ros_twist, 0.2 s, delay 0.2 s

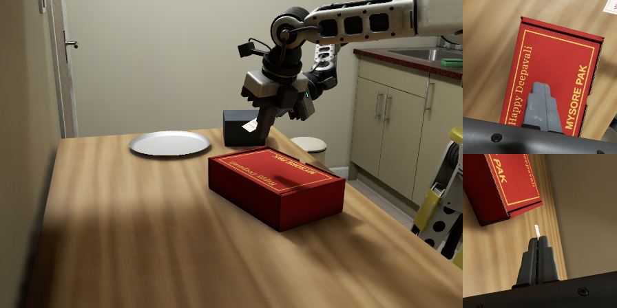R 542 27 128, 72 61 -34, 34 12 93, 0. L 585 231 148, 18 -29 -94, -85 -52 -1, 0. Base. Camera 686 1120 405, -5 -95 -32, -100 4 1

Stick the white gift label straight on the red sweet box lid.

right_twist: {linear: {x: 0.017, y: 0.248, z: -0.014}, angular: {x: 0.00, y: -0.05, z: 0.29}}
right_gripper: {position: 0.000}
left_twist: {linear: {x: -0.001, y: -0.001, z: -0.011}, angular: {x: 0.00, y: 0.00, z: 0.00}}
left_gripper: {position: 0.000}
cmd_vel: {linear: {x: 0.000, y: 0.000}, angular: {z: 0.00}}
